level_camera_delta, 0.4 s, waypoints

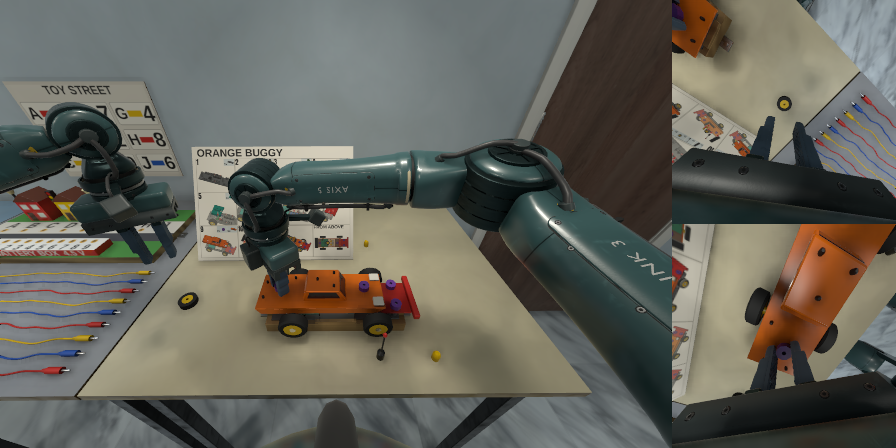R -109 343 288, 0 100 0, 63 0 -78, 20. L -320 275 302, 0 100 0, -90 0 -44, 27. Base. Head 0 35. Camera 434, 0 57 82, 100 0 0

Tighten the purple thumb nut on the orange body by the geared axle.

R500500500500557500515 L500500500500501499500 B501500500 E501500
